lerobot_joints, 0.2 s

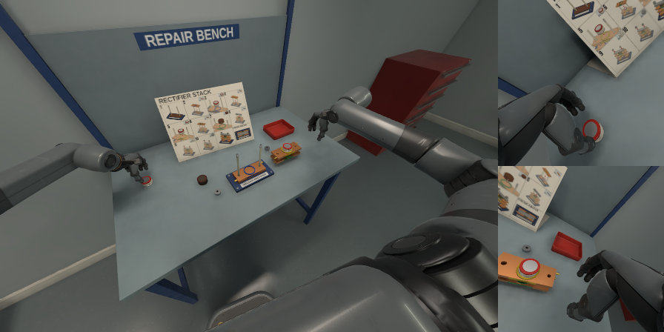R joints 17 81 -18 95 66 -54 27, 602 -511 155, 1 1 -100, 99 -15 1, 54, tips 17 12 123, 27 81 125, 6 82 125, -13 40 67. L joints 65 60 -74 68 -105 40 -155, 700 247 62, 1 -1 -100, -100 7 -1, 53, tips 17 -12 123, 27 -82 125, 6 -82 124, -13 -40 67. Torso joints 689. Base. Head -19 47. Camera 125 -27 593, 64 -23 -73, -33 -94 0
{"right_j1.pos": 17.0, "right_j2.pos": 81.2, "right_j3.pos": -18.4, "right_j4.pos": 95.4, "right_j5.pos": 66.4, "right_j6.pos": -54.3, "right_j7.pos": 27.3, "right_grip.pos": 56, "right_thumb_x.pos": 17.0, "right_thumb_y.pos": 11.6, "right_thumb_z.pos": 123.4, "right_index_x.pos": 26.7, "right_index_y.pos": 81.3, "right_index_z.pos": 124.7, "right_middle_x.pos": 5.6, "right_middle_y.pos": 82.0, "right_middle_z.pos": 125.0, "right_ring_x.pos": -13.1, "right_ring_y.pos": 40.4, "right_ring_z.pos": 66.8, "left_j1.pos": 64.6, "left_j2.pos": 59.9, "left_j3.pos": -73.7, "left_j4.pos": 67.8, "left_j5.pos": -105.2, "left_j6.pos": 40.0, "left_j7.pos": -155.0, "left_grip.pos": 56, "left_thumb_x.pos": 17.2, "left_thumb_y.pos": -12.2, "left_thumb_z.pos": 123.5, "left_index_x.pos": 26.7, "left_index_y.pos": -81.7, "left_index_z.pos": 124.7, "left_middle_x.pos": 5.6, "left_middle_y.pos": -82.4, "left_middle_z.pos": 124.2, "left_ring_x.pos": -13.1, "left_ring_y.pos": -40.1, "left_ring_z.pos": 66.8, "t1.pos": 688.9, "forward.pos": 0.0, "left.pos": 0.0, "turn_left.pos": 0.0, "pan.pos": -19.4, "tilt.pos": 47.0}

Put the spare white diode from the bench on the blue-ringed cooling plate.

{"right_j1.pos": 17.0, "right_j2.pos": 81.3, "right_j3.pos": -18.4, "right_j4.pos": 95.4, "right_j5.pos": 66.4, "right_j6.pos": -54.3, "right_j7.pos": 27.3, "right_grip.pos": 56, "right_thumb_x.pos": 17.1, "right_thumb_y.pos": 11.4, "right_thumb_z.pos": 123.5, "right_index_x.pos": 27.0, "right_index_y.pos": 82.0, "right_index_z.pos": 124.7, "right_middle_x.pos": 5.6, "right_middle_y.pos": 82.0, "right_middle_z.pos": 124.9, "right_ring_x.pos": -13.2, "right_ring_y.pos": 40.3, "right_ring_z.pos": 66.1, "left_j1.pos": 63.2, "left_j2.pos": 58.7, "left_j3.pos": -74.2, "left_j4.pos": 66.6, "left_j5.pos": -106.2, "left_j6.pos": 38.0, "left_j7.pos": -154.6, "left_grip.pos": 46, "left_thumb_x.pos": 17.2, "left_thumb_y.pos": -16.9, "left_thumb_z.pos": 123.5, "left_index_x.pos": 26.7, "left_index_y.pos": -76.7, "left_index_z.pos": 124.7, "left_middle_x.pos": 5.6, "left_middle_y.pos": -77.9, "left_middle_z.pos": 124.2, "left_ring_x.pos": -13.1, "left_ring_y.pos": -40.1, "left_ring_z.pos": 67.1, "t1.pos": 688.9, "forward.pos": 0.0, "left.pos": 0.0, "turn_left.pos": 0.0, "pan.pos": -19.5, "tilt.pos": 47.0}
